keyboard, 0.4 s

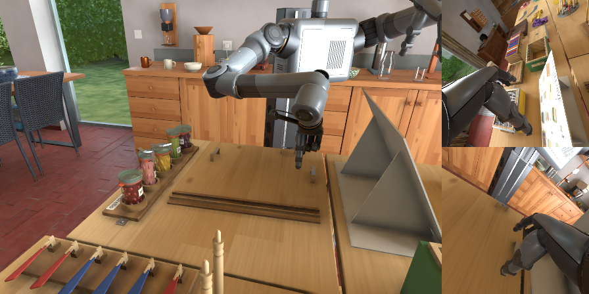R 249 383 767, 0 100 0, 48 0 87, 57, tips 17 -3 124, 28 96 125, 6 44 74, -13 40 67. L 475 73 685, 0 100 0, -25 0 97, 96, tips 17 13 122, 29 -106 123, 6 -107 125, -18 -107 121. Base. Camera 458, 0 41 91, 100 0 0

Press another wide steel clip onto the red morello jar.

R> d39 f16 s1 q5
